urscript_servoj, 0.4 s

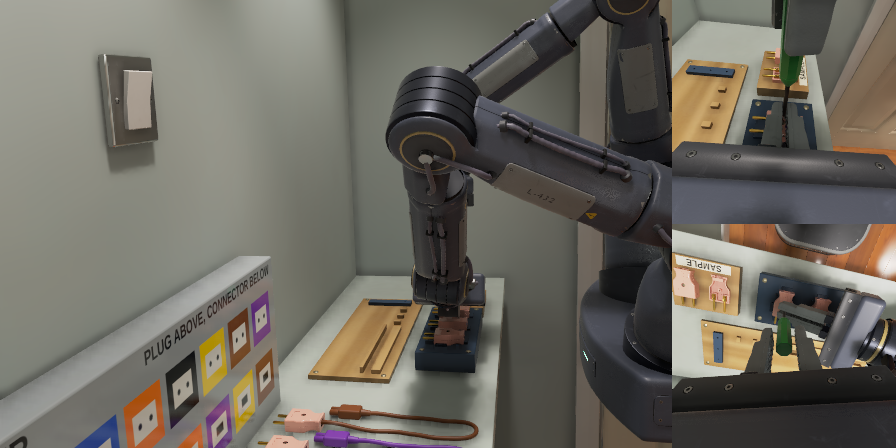R joints -75 43 -76 115 26 56 152, 378 -129 158, 0 0 -100, -29 96 0, 24. L joints 6 61 25 115 88 25 9, 378 -126 67, 0 -92 -39, -100 0 0, 4. Torso joints 515. Base. Camera 269 1054 417, 25 -95 -18, -97 -25 -5
servoj([-1.3050, 0.7509, -1.3186, 2.0026, 0.4508, 0.9823, 2.6482]) # right
rq_move(200) # right
servoj([0.1100, 1.0723, 0.4297, 2.0044, 1.5296, 0.4386, 0.1529]) # left
rq_move(246) # left
set_torso([0.515])
set_base([0.000, 0.000, 0.0000])

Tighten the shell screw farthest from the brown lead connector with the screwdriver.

servoj([-1.1997, 0.5669, -1.0921, 1.9991, 0.1883, 0.9264, 1.9648]) # right
servoj([0.1092, 1.0741, 0.4279, 2.0034, 1.5296, 0.4358, 0.1533]) # left
rq_move(242) # left
set_base([0.000, 0.000, 0.0002])
